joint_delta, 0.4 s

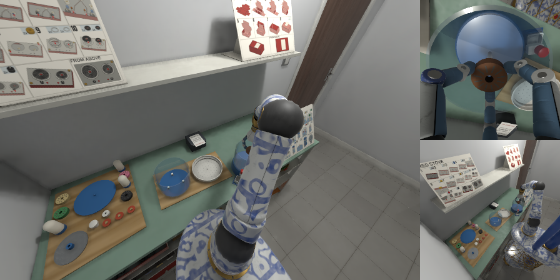R joints 60 29 13 96 -8 55 -125, 365 -370 1025, 0 0 -100, 15 99 0, 48, tips 0 -32 146, 28 16 146, -28 16 146. Torso joints 594. Base. Camera 11 110 1623, 63 -36 -69, -50 -87 0

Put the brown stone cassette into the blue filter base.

R493548490526485426511485t500507498i488495496m513494495 B500500500
